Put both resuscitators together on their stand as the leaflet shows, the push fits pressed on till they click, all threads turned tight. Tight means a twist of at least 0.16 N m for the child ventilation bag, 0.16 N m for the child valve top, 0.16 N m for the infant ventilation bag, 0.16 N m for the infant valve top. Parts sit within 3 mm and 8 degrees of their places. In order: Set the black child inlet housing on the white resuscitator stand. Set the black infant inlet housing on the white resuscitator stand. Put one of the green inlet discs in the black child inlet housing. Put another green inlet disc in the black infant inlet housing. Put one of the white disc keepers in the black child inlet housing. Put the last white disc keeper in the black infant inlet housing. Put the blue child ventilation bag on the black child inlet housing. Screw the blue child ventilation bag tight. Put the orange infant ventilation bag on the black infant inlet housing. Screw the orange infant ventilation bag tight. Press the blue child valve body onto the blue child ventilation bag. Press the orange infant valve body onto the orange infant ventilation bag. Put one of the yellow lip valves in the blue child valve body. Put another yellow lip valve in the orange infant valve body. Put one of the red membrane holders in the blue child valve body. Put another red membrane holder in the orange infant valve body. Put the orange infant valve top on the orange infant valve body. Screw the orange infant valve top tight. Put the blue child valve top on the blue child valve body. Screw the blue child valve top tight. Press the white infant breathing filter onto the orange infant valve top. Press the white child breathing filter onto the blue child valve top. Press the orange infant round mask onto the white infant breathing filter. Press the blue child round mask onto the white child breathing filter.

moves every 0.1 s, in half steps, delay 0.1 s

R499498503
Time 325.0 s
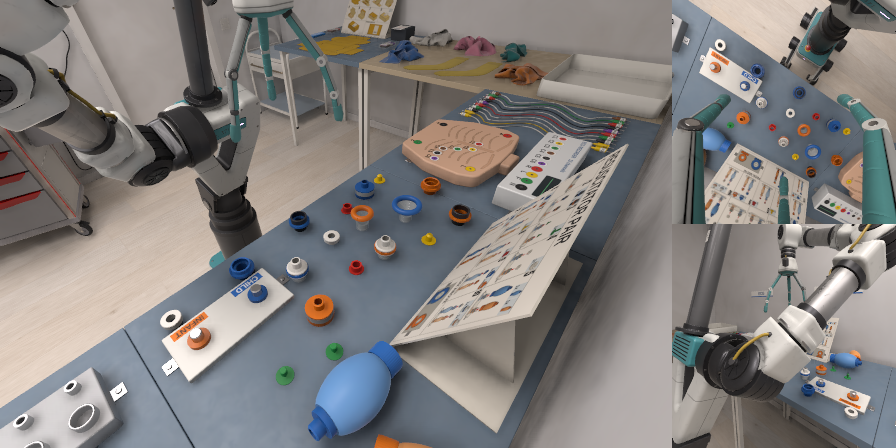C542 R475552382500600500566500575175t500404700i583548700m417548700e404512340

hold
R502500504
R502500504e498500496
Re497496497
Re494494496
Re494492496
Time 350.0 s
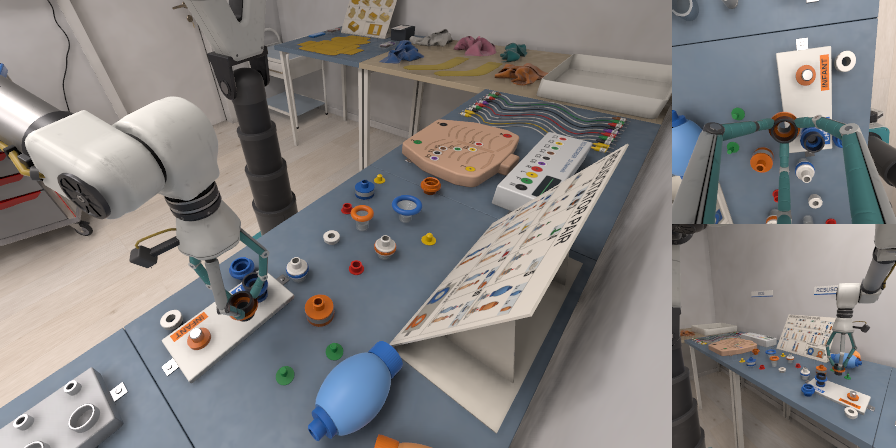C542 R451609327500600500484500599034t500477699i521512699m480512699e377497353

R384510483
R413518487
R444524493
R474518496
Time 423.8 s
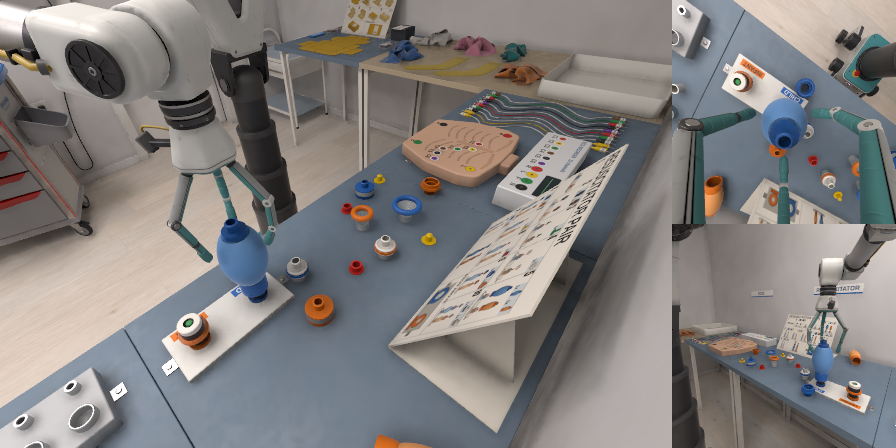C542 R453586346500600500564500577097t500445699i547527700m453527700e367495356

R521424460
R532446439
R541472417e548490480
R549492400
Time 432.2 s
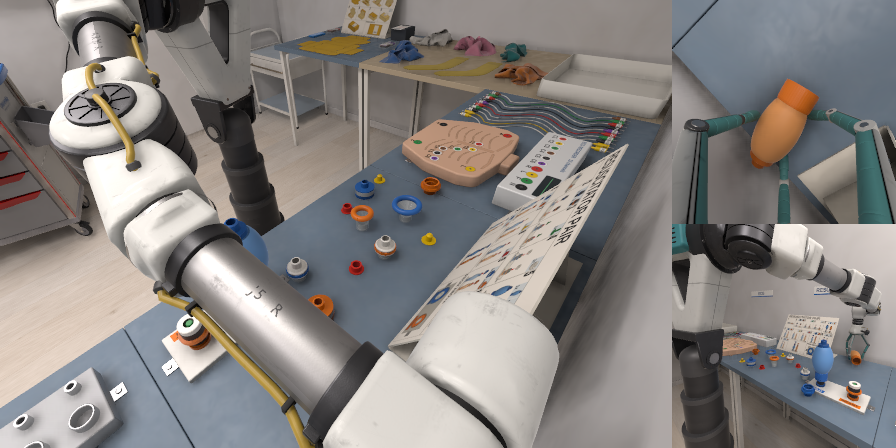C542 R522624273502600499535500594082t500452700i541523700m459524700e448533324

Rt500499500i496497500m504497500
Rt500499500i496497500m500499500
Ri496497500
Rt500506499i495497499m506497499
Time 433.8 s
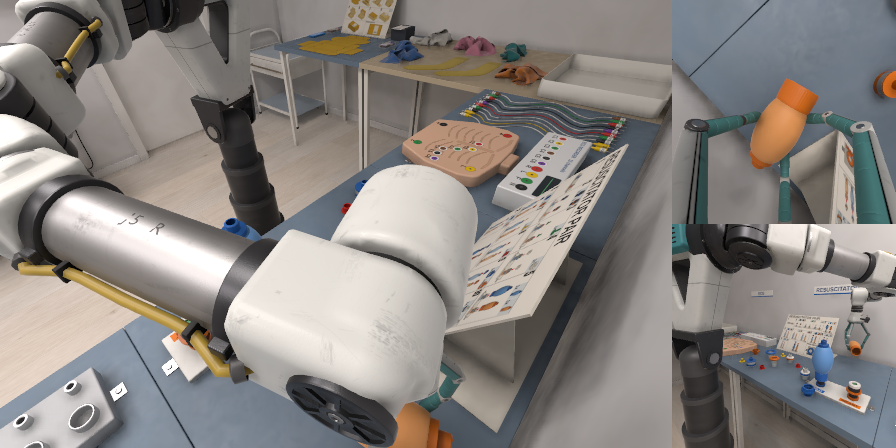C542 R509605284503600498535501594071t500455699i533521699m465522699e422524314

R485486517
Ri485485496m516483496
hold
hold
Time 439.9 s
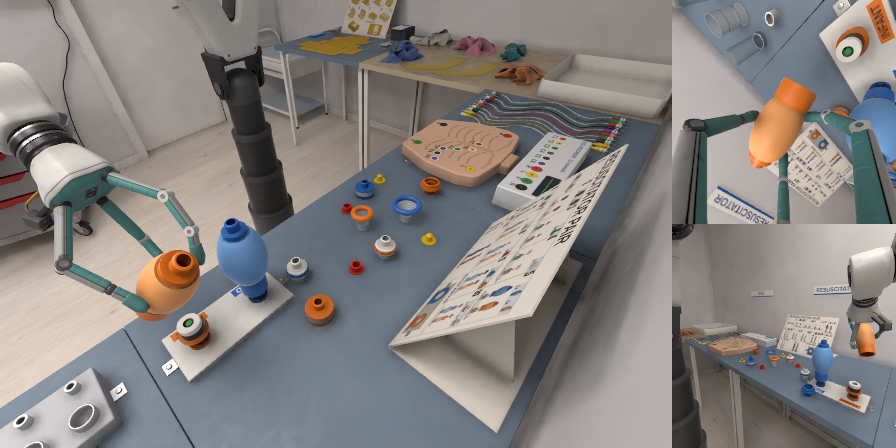C542 R444575315565563458542516589072t500452699i535518699m465519699e329484378

R487508518494500476500e517460489
R489508522495500478500e515476490
R484514526495498469500
R473526532491496453500
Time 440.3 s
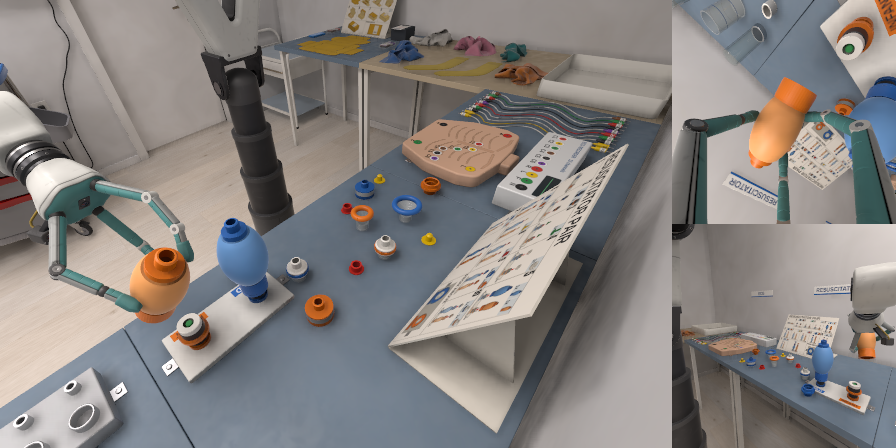C542 R441577316573553456545513589072t500452699i535518699m465519699e330478378

R461542538489494438500
R456556541487492430500
R455566539486490433500
R461576533486490446500
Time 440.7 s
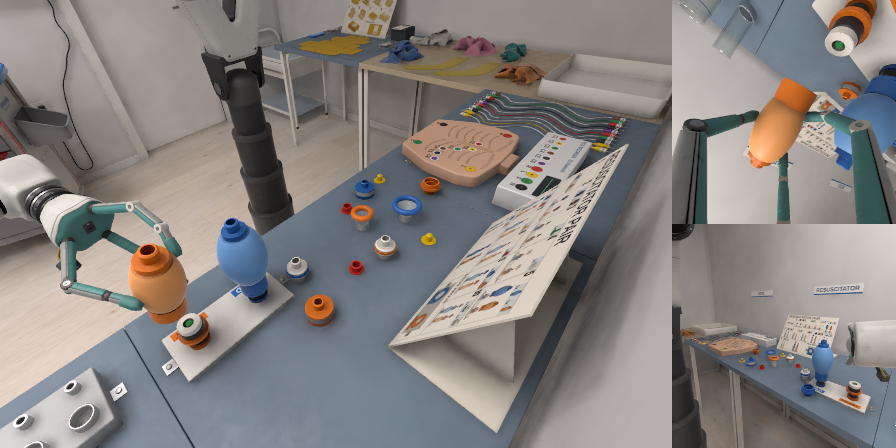C542 R436582321587522457544502590072t500452699i535517699m465519699e332486374

R470580529488490463500
R481570521
R491552514497498495500
R497528508
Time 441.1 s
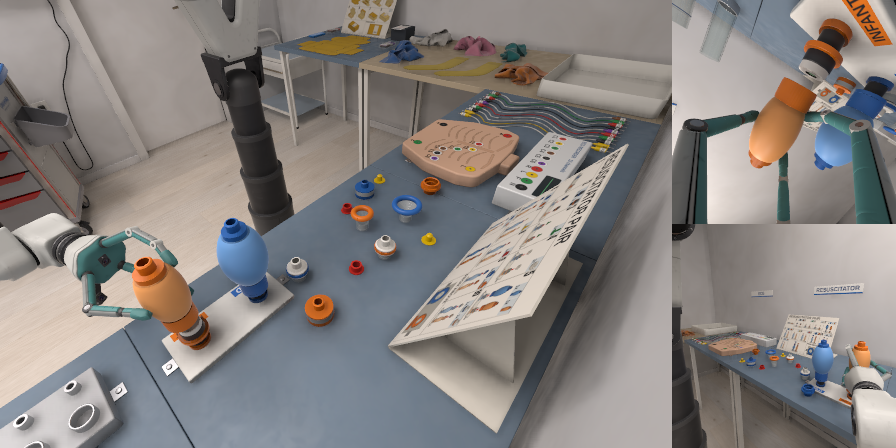C542 R431594325592501461539498592072t500452699i535517699m465519699e338507370

hold
hold
Ri490487497m511485497
R501496502
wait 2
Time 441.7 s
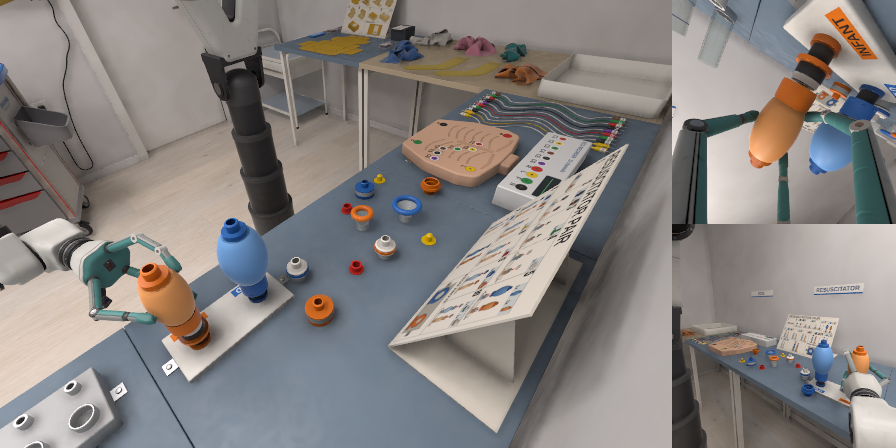C542 R431597326592502461539499592072t500452699i535517699m465519699e339511370

hold
R502496504
hold
hold
R502496504
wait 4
R502500504
R502504504501500502500
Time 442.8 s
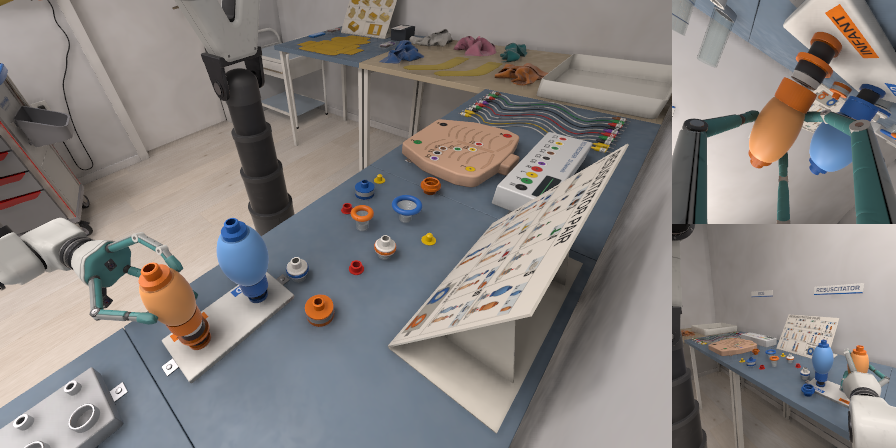C542 R432597326592502461539499592072t500452699i535517699m465519699e339511370

R500508504
R500510504
R500510504
R500510504
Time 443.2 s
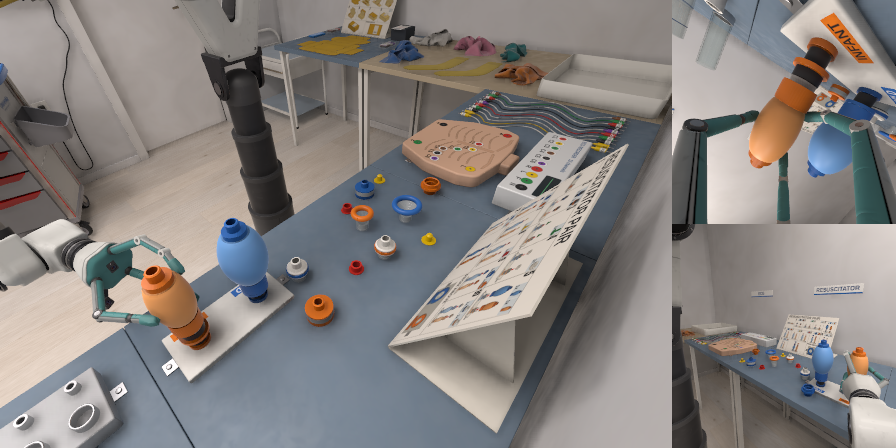C542 R432599326592503461539499592072t500452699i535517699m465519699e339511370

R500512504
R500512504
R501512502
R501510502
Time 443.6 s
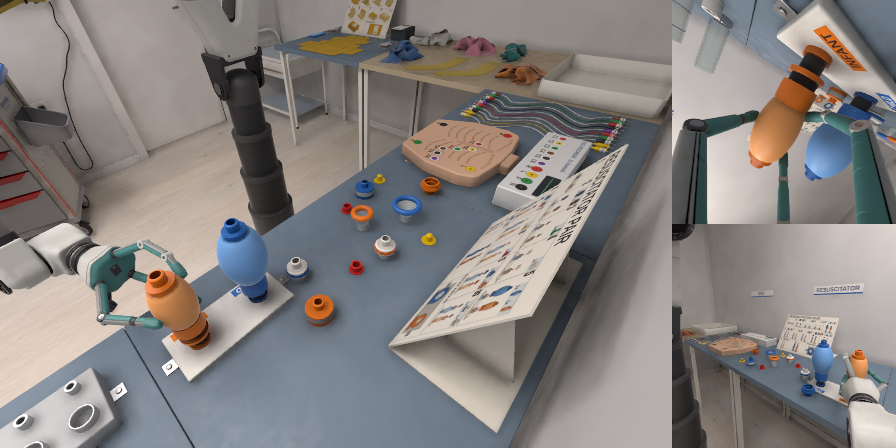C542 R432601326592503461539498592072t500452699i535518699m465519699e340514370

R501510502
R499496503
hold
hold
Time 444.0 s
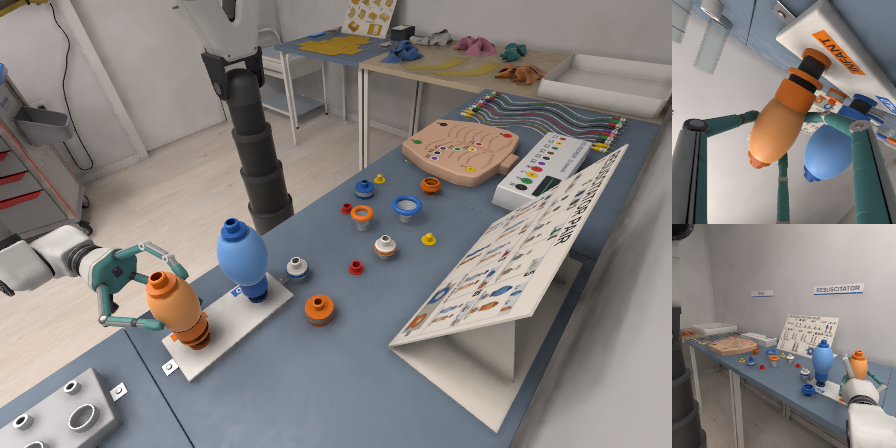C542 R432602326592503461539499592072t500452699i534518699m464519699e341515370

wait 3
R500498504t500519497i491489498m512487497
R500498504502500499500t500508499i496494499m505494499
Rt500499500i501500500m499500500
Rt500499500m499500500
Rt500499500i502501500m498500500
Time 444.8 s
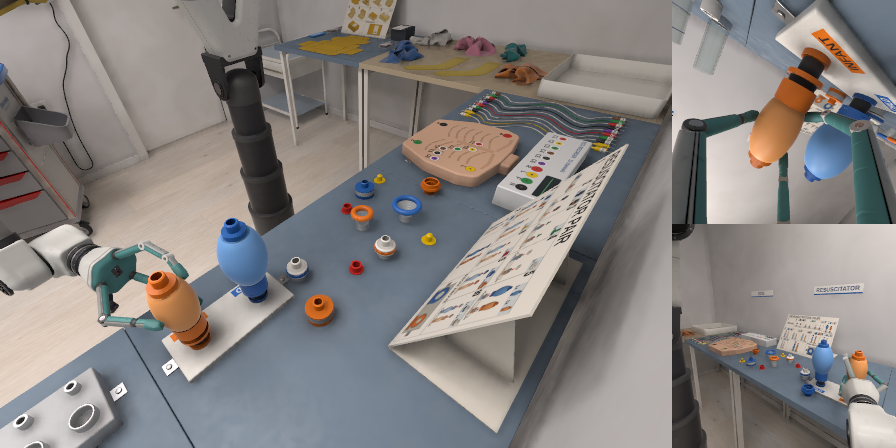C542 R432602326592503461539498592075t500450699i535518699m463520699e340515370

Rt500499500i502501500m498501500
Rt500497500i504502500m496501500
R499496503t500491500i511507500m489507500
R494492505504502512500t500493500m491506500
R486486507509504522500t500498500i507505500
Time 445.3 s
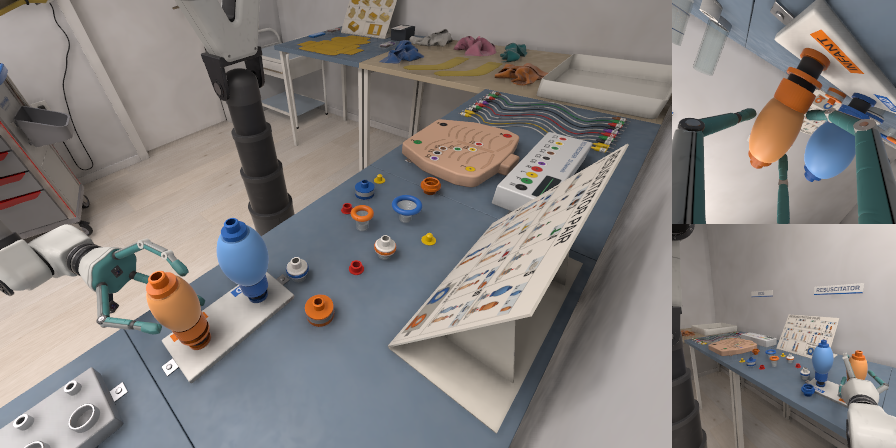C542 R432602326592503461539498592091t500443699i543523699m455525699e340515370

R482478509517508538500t500503500m499501500
R485470510524512551500t500504501i500502501
R493464508528514560500
R499462507531514565500
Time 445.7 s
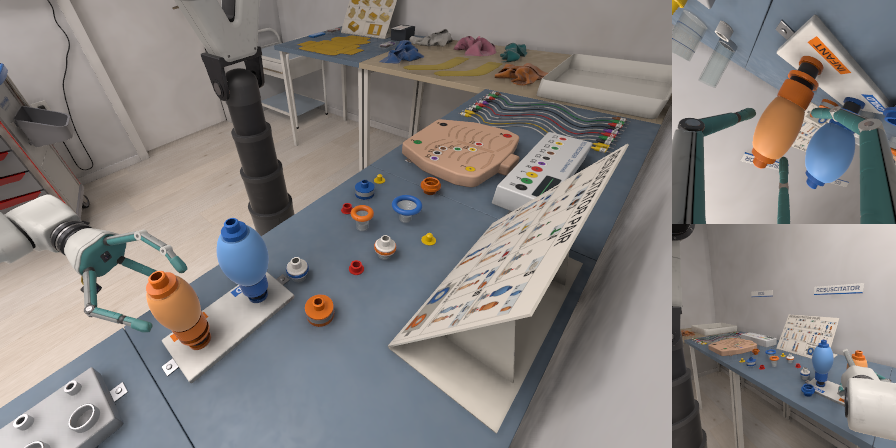C542 R429601327586528457545498589096t500445699i547527699m453527699e336500371

R506462504531512565500
R508464498529508566500
R513470498517488568500
R515476499501464572500e496484506
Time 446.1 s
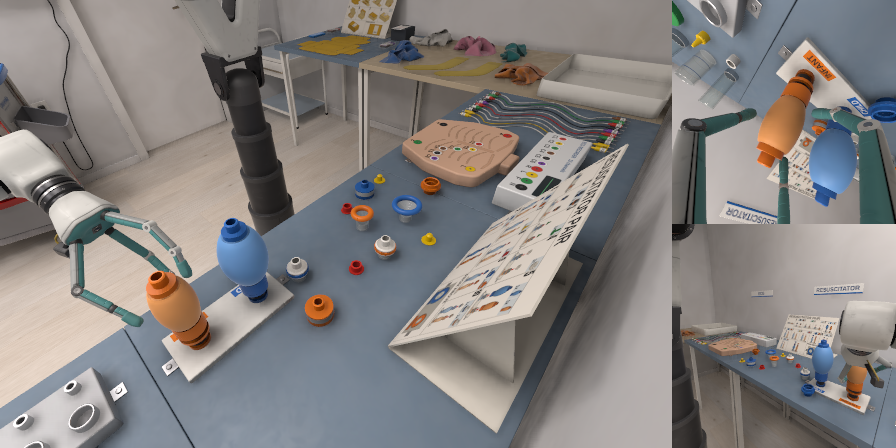C542 R428597326565564460551502586096t500446700i547528700m453527699e331481376

R515482499484440569500e507502492
R516488501475424565500e509520486
R514494502472414559500
R513494500472406555500
